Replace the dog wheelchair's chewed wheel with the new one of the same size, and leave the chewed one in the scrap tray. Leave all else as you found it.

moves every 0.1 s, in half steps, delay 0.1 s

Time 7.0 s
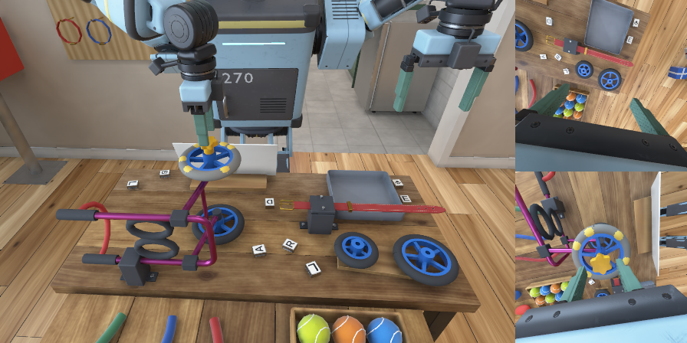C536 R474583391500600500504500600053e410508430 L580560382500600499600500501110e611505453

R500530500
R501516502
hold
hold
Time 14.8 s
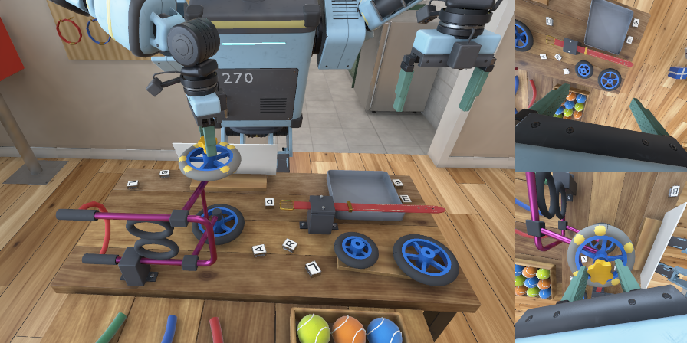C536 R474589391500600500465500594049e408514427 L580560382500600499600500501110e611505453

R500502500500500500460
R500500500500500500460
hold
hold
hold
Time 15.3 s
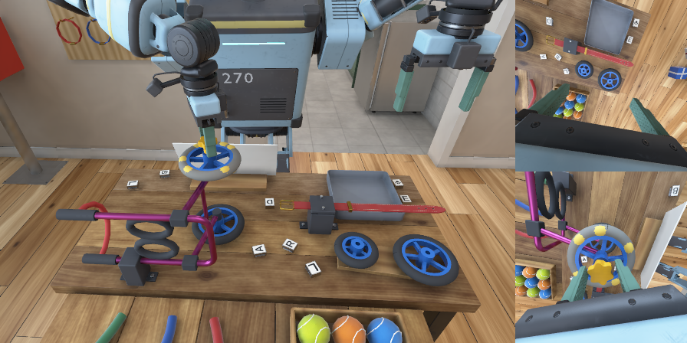C536 R474589391500600500465500594049e408514427 L580560382500600499600500501110e611505453

R500500500500500500463
hold
R500500500500492500500
R500500500500454500500
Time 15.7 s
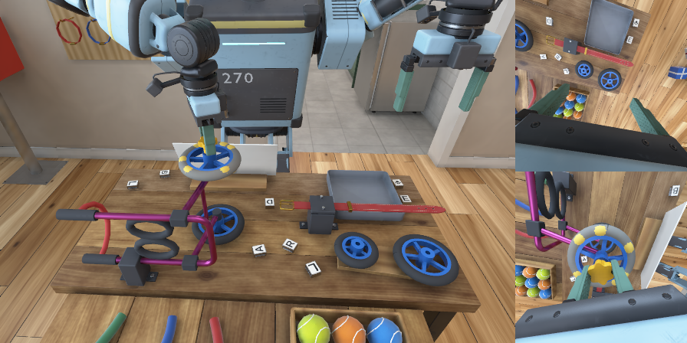C536 R474589391500600500465501594036e408514427 L580560382500600499600500501110e611505453

R500500500500414500500
R500500500498396501500e491522492
R500500500498392501500
R500500500498390501500
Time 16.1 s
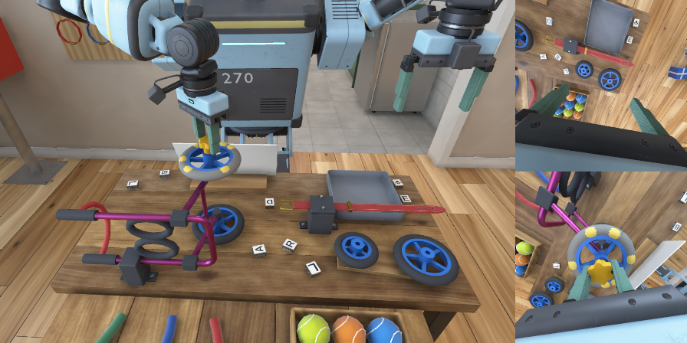C536 R474589391500600500423500564036e406518425 L580560382500600499600500501110e611505453

R500500500498390501500
R500500500497392500500e495518494
R500500500497392500500
R500500500497390500500
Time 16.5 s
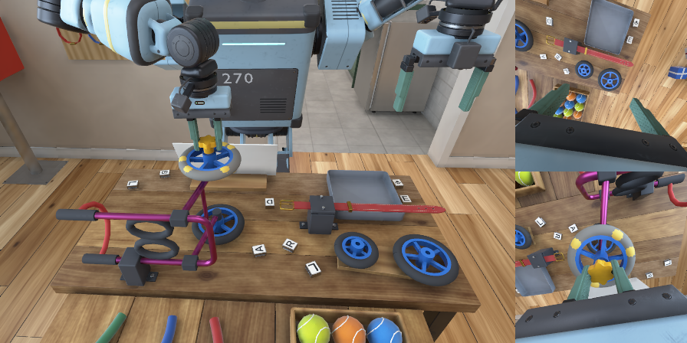C536 R474589391500600501401500489036e405523423 L580560382500600499600500501110e611505453

R500500500497390500500
R500500500497390500500e495514496
R500500500497390500500
R500500500497390500500
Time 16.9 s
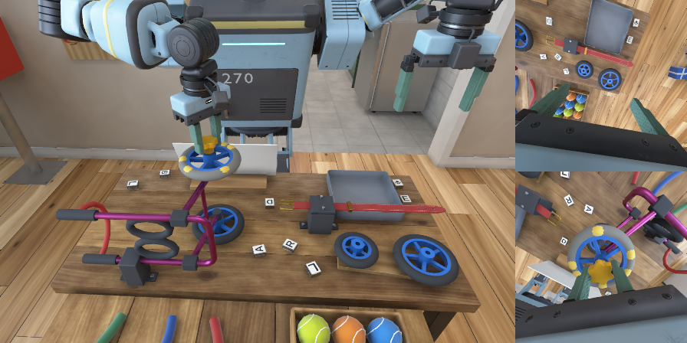C536 R474589391500600501439501420036e404527422 L580560382500600499600500501110e611505453

R500500500497392500500
R500500500497392500500e498512497
R500500500497392500500
R500500500496390498500
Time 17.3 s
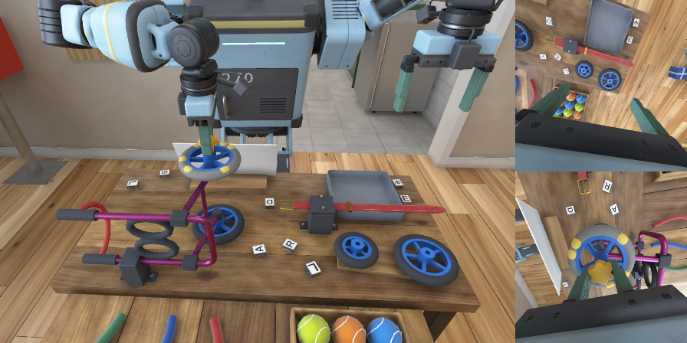C536 R474589391499600501515501401036e403531421 L580560382500600499600500501110e611505453

R500500500496390498500
R500500500497390500500e496512498
R500500500497390500500
R500500500499390498500
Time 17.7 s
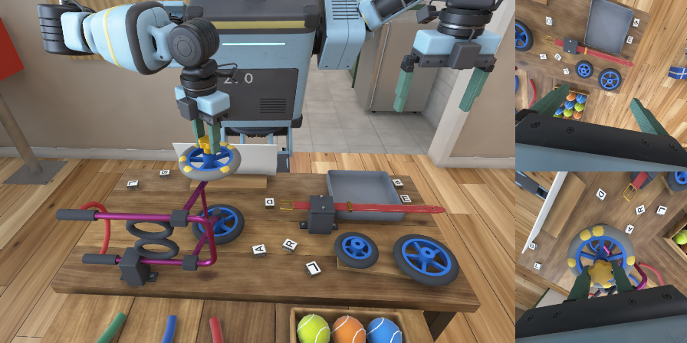C536 R474589391499600501582501443036e403534420 L580560382500600499600500501110e611505453

R500500500498392497500e494514499
R500500500498392497500
R500500500499390498500
R500500500499390498500e499510498
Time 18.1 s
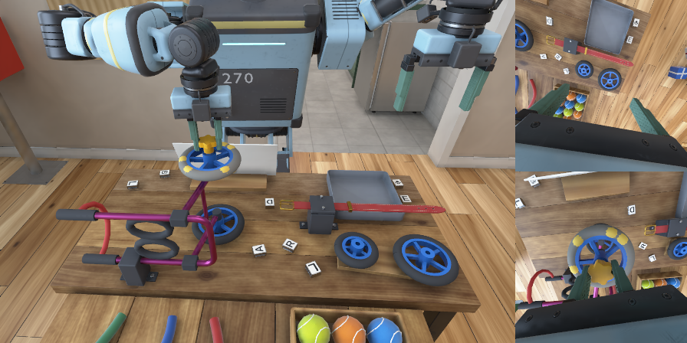C536 R474589391499600500598501519036e403537419 L580560382500600499600500501110e611505453

R500500500499398498500
R500500500499436498500
R500500500499476498500
hold
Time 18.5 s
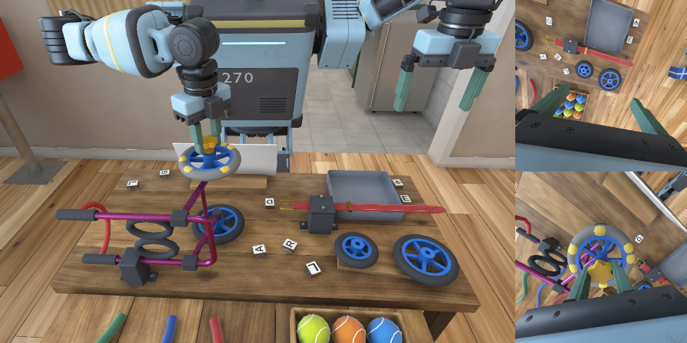C536 R474589391499600500565500576036e403539419 L580560382500600499600500501110e611505453

hold
R500500500499500498513
hold
hold
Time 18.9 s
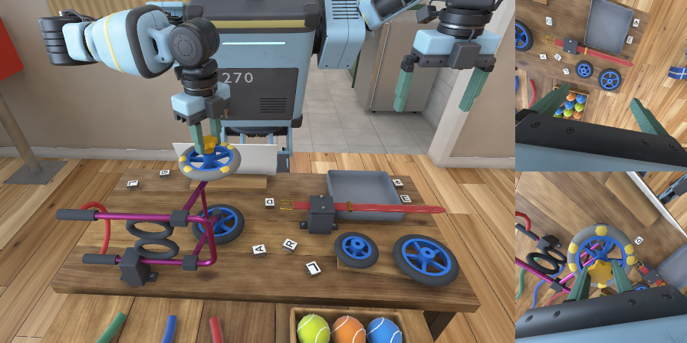C536 R474589391499600500563500578038e403539419 L580560382500600499600500501110e611505453

hold
R500500500500508500500
R500500500500544500500
R500500500502584499500
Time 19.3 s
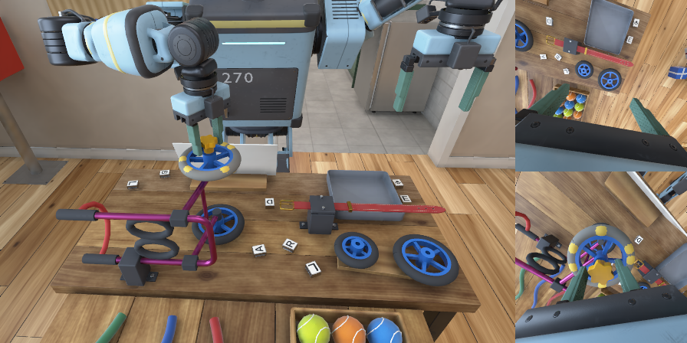C536 R474589391500600500565500576049e402539419 L580560382500600499600500501110e611505453

R500500500502606499500e498484504
R500500500502610499500
R500498500500610500500
R500498500500608500500
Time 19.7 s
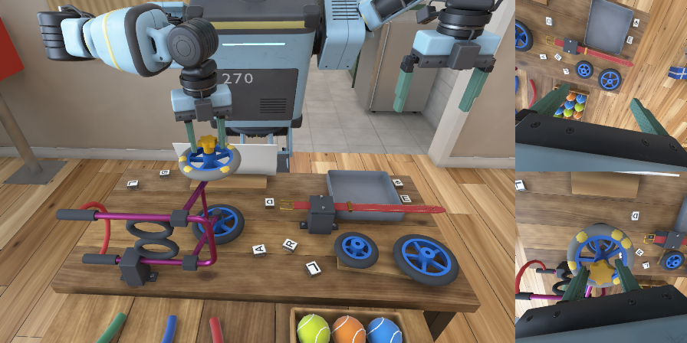C536 R474589391500600500599500517049e402537420 L580560382500600499600500501110e611505453

R500500500502608499500e502484503
R500500500502610499500
R500500500500610500500
R500500500500610500500
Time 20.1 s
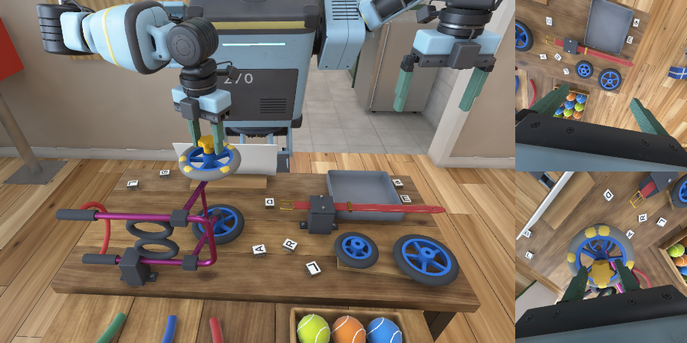C536 R474589391500600500580500440049e402534420 L580560382500600499600500501110e611505453

R500500500502608499500e501484504
R500500500502608499500
R500500500500610500500
R501502502500610500500e506480505
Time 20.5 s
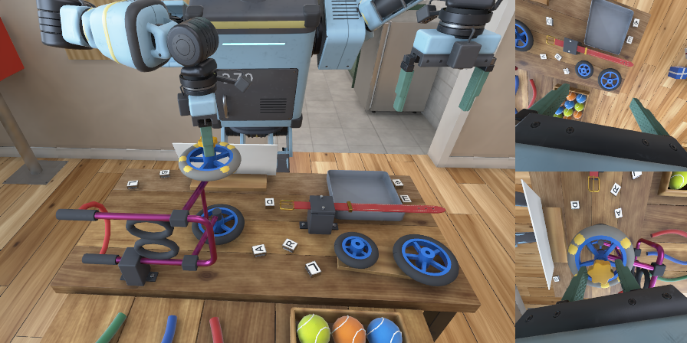C536 R474589391500600500513500401049e403531421 L580560382500600499600500501110e611505453

R500500500502608499500
R500498500502608499500
R500498500502610499500e505478506
R500500500500610500500
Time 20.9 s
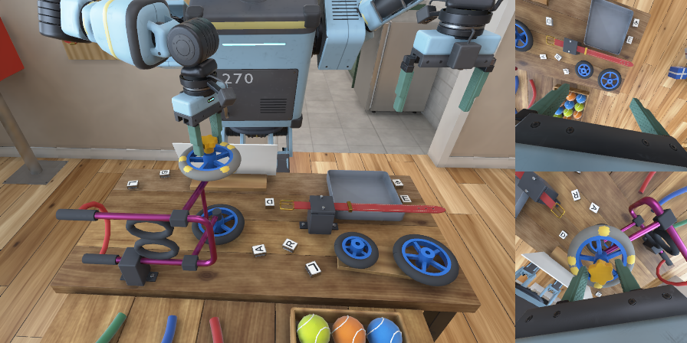C536 R474589391500600500437500422049e403527422 L580560382500600499600500501110e611505453

R500500500500610500500
R501502502502608499500
R500500500502608499500e509474508
R500500500500608500500
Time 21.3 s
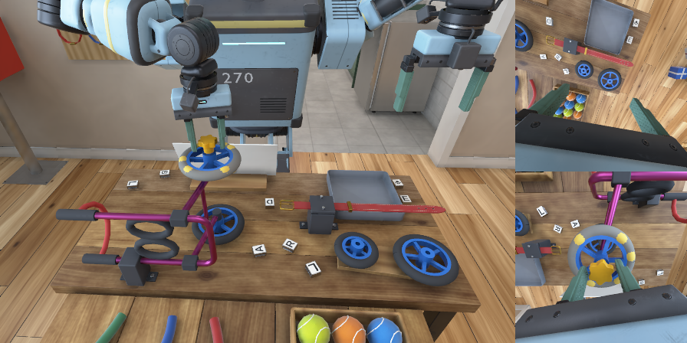C536 R474589391500600500400500491049e404523423 L580560382500600499600500501110e611505453

R500500500500608500500
R501500502502610499500
R502500499502610499500
R500500500503602500500e514474509
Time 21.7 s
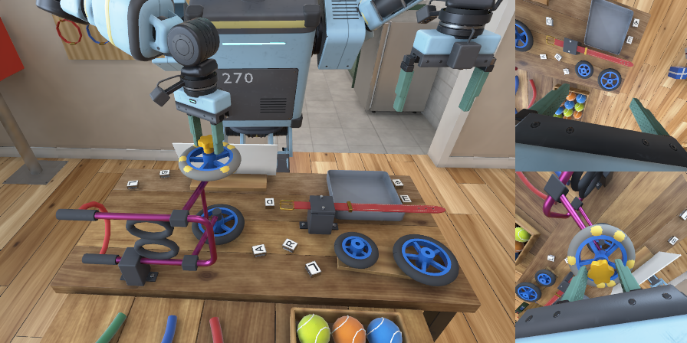C536 R474589391500600500425501566049e406518425 L580560382500600499600500501110e611505453

R500498500500564500500
R500498500500524500500
hold
R499502498500500500460
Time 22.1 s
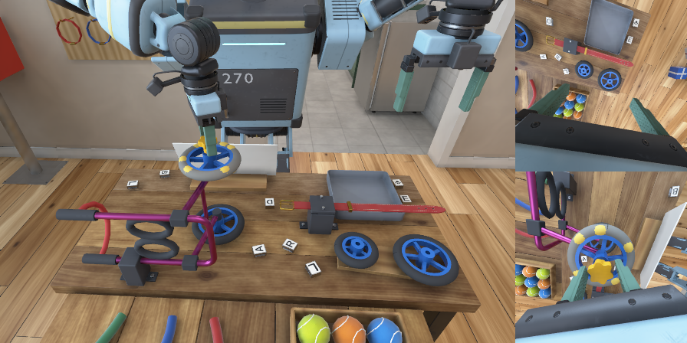C536 R474588391500600500465500593049e408514427 L580560382500600499600500501110e611505453

R500502500500500500460
R500500500500500500460
R500500500500500500490
R500500500500492500490
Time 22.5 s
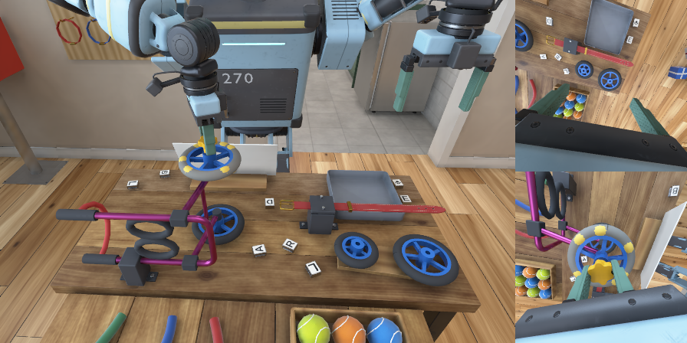C536 R474589391500600500465500594036e408514427 L580560382500600499600500501110e611505453

R500500500500454500490
R500500500500414500500
R500500500498396501500
R500500500498392501500
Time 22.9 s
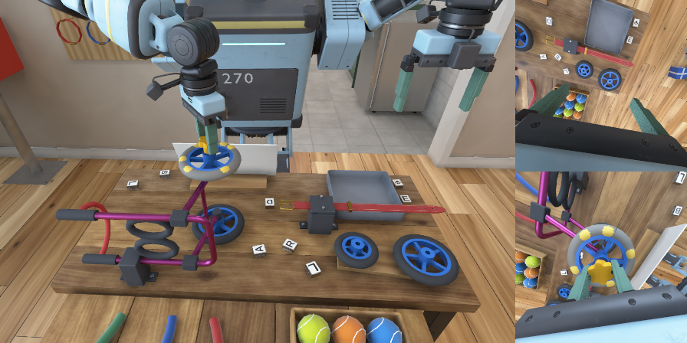C536 R474589391500600500437500578036e407517426 L580560382500600499600500501110e611505453

R500500500498390501500e492520493
R500500500498390501500
R500500500497392500500
R500500500497392500500
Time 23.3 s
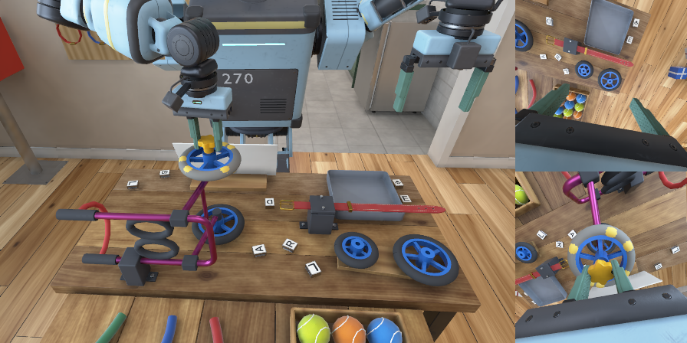C536 R474589391500600501402500518036e405522424 L580560382500600499600500501110e611505453

R500500500497390500500e496514495
R500500500497390500500
R500500500497390500500
R500500500497390500500
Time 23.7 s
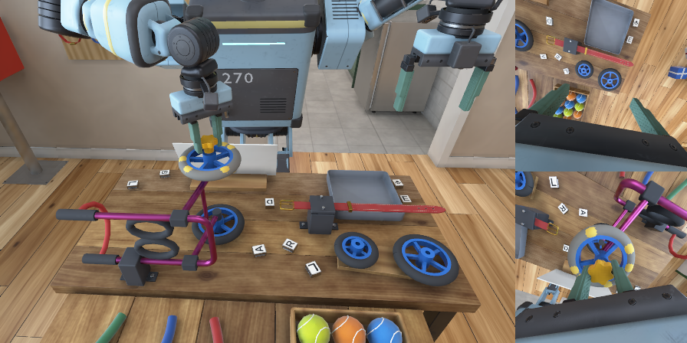C536 R474589391500600501425500434036e404526422 L580560382500600499600500501110e611505453

R500500500497390500500
R500500500497392500500e495514496
R500500500497390500500
R500500500496390498500
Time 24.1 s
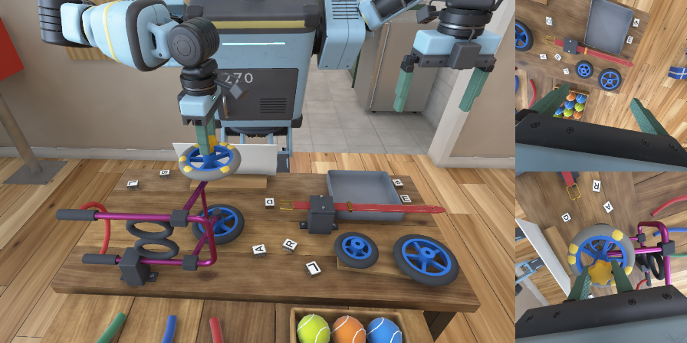C536 R474589391499600501495501400036e403531421 L580560382500600499600500501110e611505453

R500500500496390498500e496512498
R500500500497390500500
R500500500497390500500
R500500500497392500500
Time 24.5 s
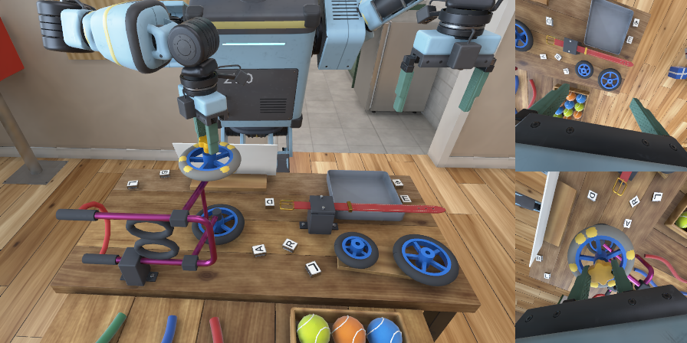C536 R474589391499600501569501428036e403534420 L580560382500600499600500501110e611505453

R500500500498392497500e494512499
R500500500498392497500
R500500500498390497500
R500500500498390497500
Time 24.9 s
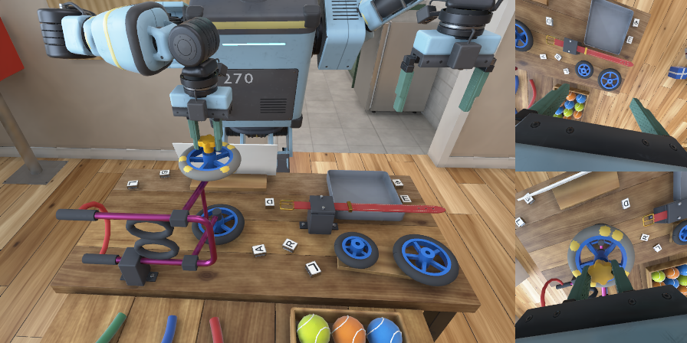C536 R474589391499600501600501499036e403537420 L581560382500600499600500501110e611505453

R500500500499390498500e497508500
R500500500499398498500
R500500500499436498500
R500500500499476498500
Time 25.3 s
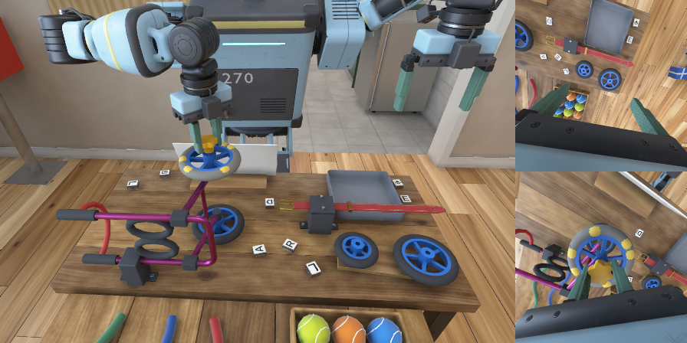C536 R474589391499600500571500570036e403539419 L580560382500600499600500501110e611505453

hold
hold
R500500500499500498513
hold
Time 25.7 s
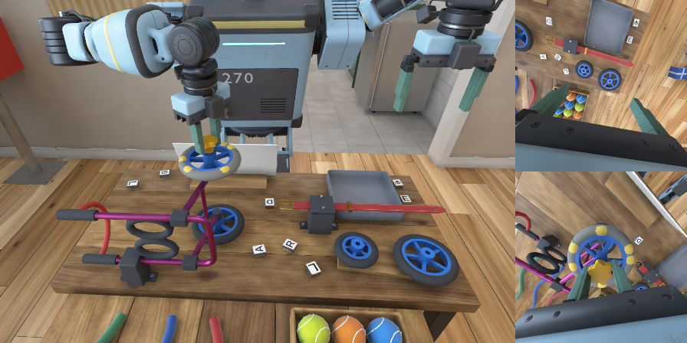C536 R474589391499600500563500578036e403539419 L580560382500600499600500501110e611505453

hold
hold
R500500500500508500500
R500500500500546500500
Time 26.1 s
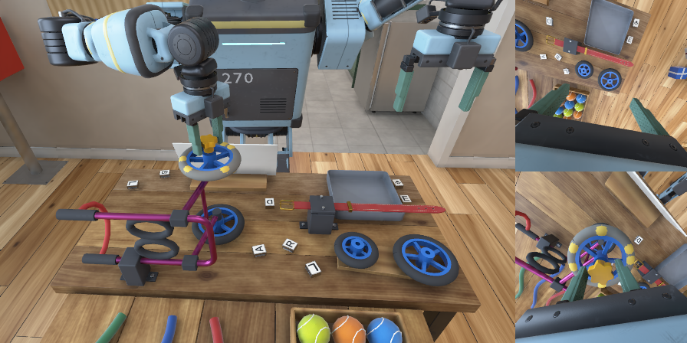C536 R474589391500600500563500578049e402540419 L580560382500600499600500501110e611505453

R500498500502586499500
R500498500502604499500e498486504
R500500500500608500500
R500500500500608500500
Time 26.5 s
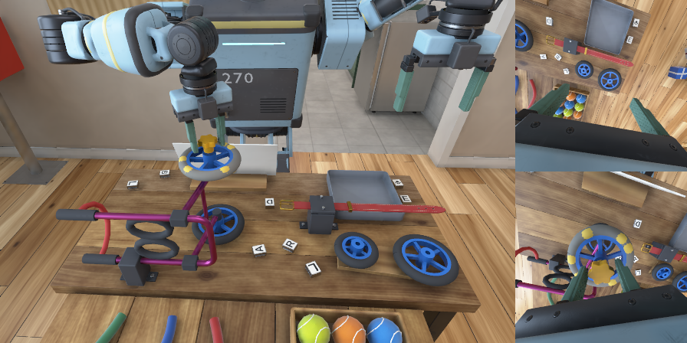C536 R474588391500600500593500536049e402538419 L580560382500600499600500501110e611505453

R500500500502608499500e500488503
R500500500502610499500
R500500500502610499500e501482504
R500500500500610500500
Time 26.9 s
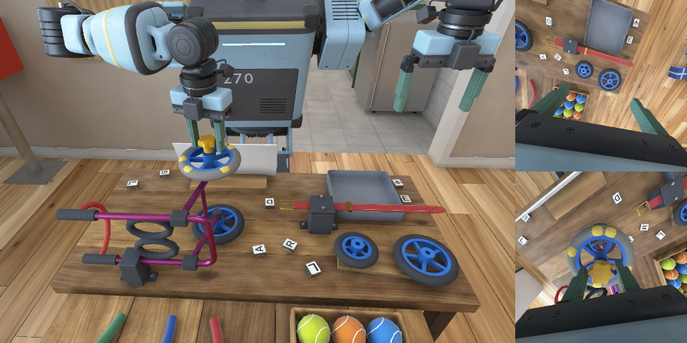C536 R474588391500600500591500458049e402535420 L580560382500600499600500501110e611505453

R500500500500610500500
R500500500502608499500
R500500500502608499500e501482504
R500500500500610500500
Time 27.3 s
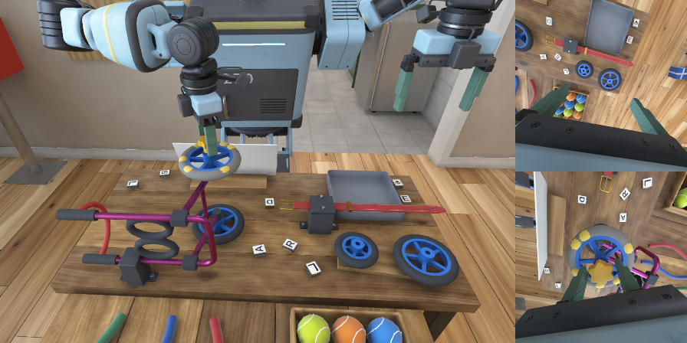C536 R474588391500600500542500409049e403532421 L580560382500600499600500501110e611505453

R501500502500610500500
R500502500502610499500e505484504
R502498499502608499500
R500500500500608500500
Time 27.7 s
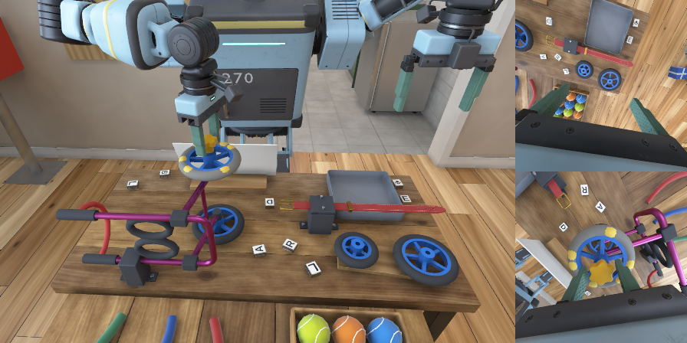C536 R474589391500600500454500411049e403528422 L580560382500600499600500501110e611505453

R500502500500608500500e503478508
R500500500502610499500
R500498500502610499500
R500500500500610500500
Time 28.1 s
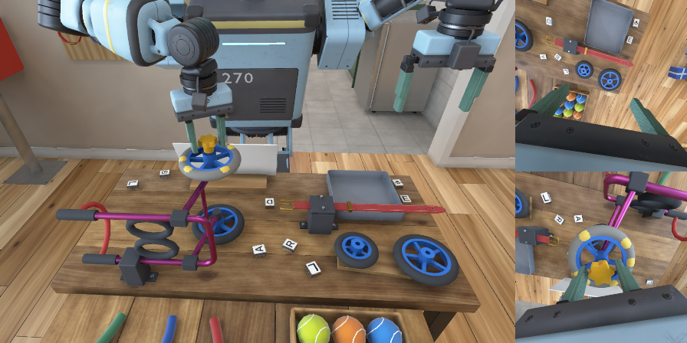C536 R474589391500600500404500471049e404524423 L580560382500600499600500501110e611505453

R501500502500608500500e510476507
R500500500502608499500
R500498500502608499500e510472510
R500500500502610499500
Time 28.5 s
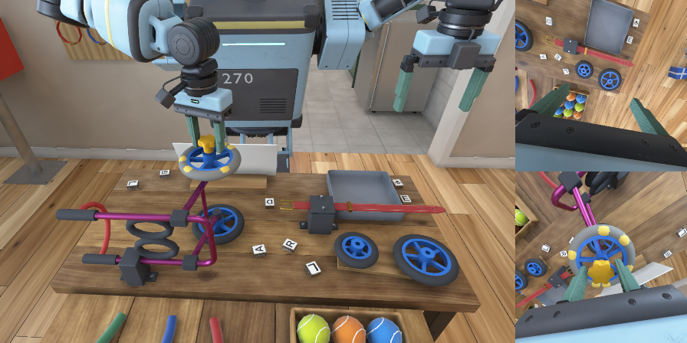C536 R474589391500600500413500549049e406520425 L580560382500600499600500501110e611505453

R501500502500602500500
R500502500501564502500
R500500500500524500500
hold
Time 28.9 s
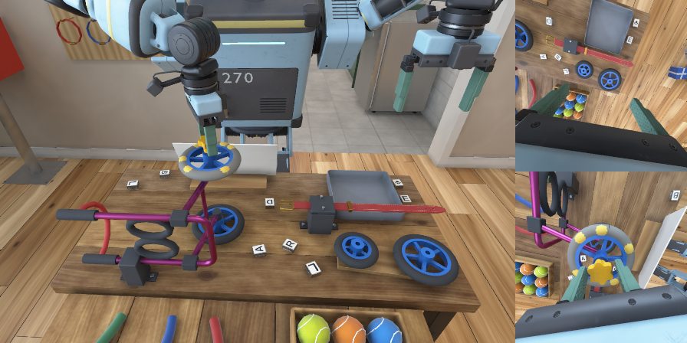C536 R474589391500600500463500593049e408515426 L580560382500600499600500501110e611505453

R500498500500500500460
R500498500500500500460
R500500500500498500460
R500500500500498500463
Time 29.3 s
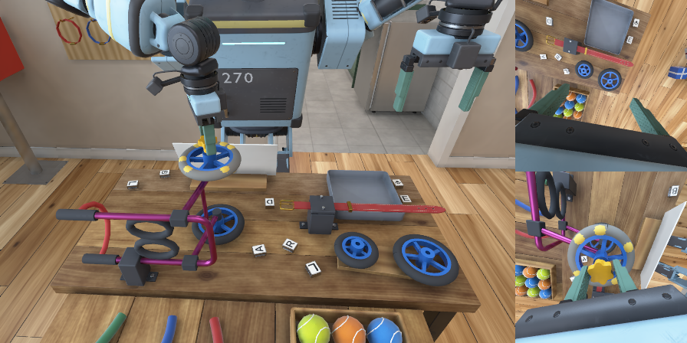C536 R474588391500600499465501594037e408515426 L580560382500600499600500501110e611505453

R500500500500492500500
R500500500500456500500
R500500500500416500500
R500500500500396500500e494520492
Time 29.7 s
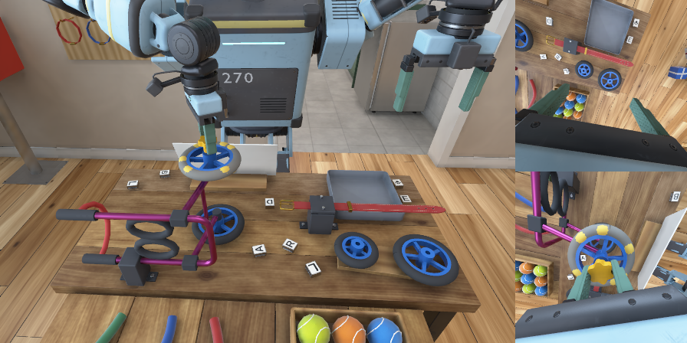C536 R474588391500600500452500588036e407516426 L580560382500600499600500501110e611505453

R500500500498392501500
R499500498498390501500
R499500498498390501500
R499500498497390500500
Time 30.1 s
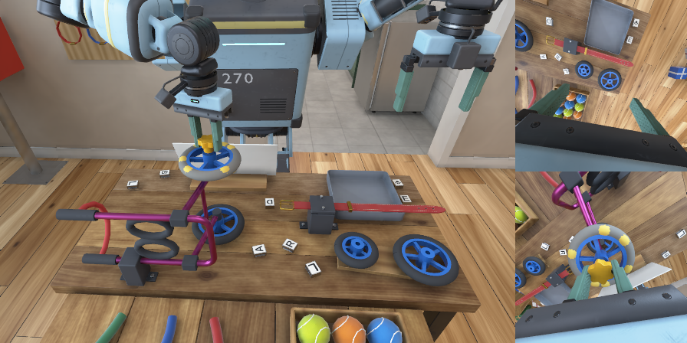C536 R474588391500600500404500528036e405521424 L580560382500600499600500501110e611505453

R500500497497390500500e494518495
R500500497497392500500
R502500499497392500500
R502500499497390500500e496516495
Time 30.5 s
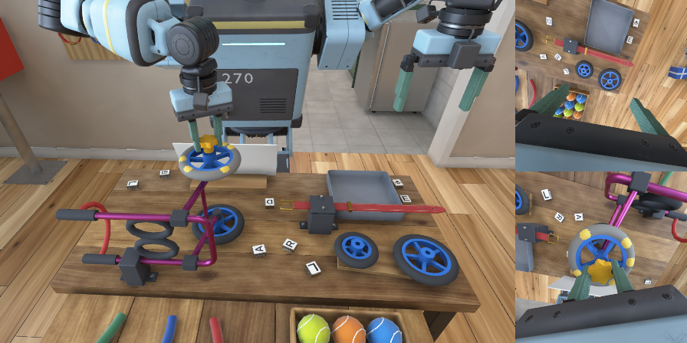C536 R474588391500600501413500451036e404526423 L580560382500600499600500501110e611505453

R502500499497390500500
R502500499496390498500
R502500499496390498500
R502500499497390500500e496510498
